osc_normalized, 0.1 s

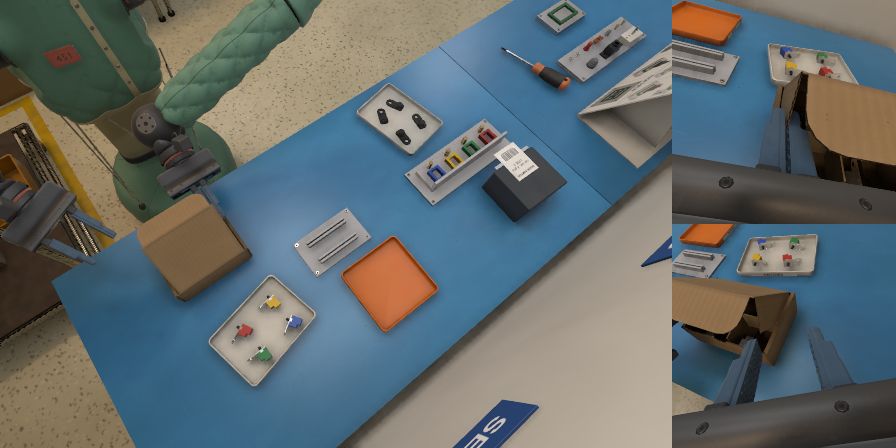R 694 -165 1038, 73 38 -57, 49 -87 3, 44. L 738 35 982, 93 0 -36, 0 -100 0, 1. Base. Camera 1102 27 1692, -27 24 -93, 61 79 3

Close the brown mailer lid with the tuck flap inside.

[0.011, 0.019, 0.037, -0.027, 0.029, 0.107, 0.19, 0.002, -0.002, 0.000, 0.000, 0.000, 0.000, 0.99, 0.000, 0.000, 0.000]
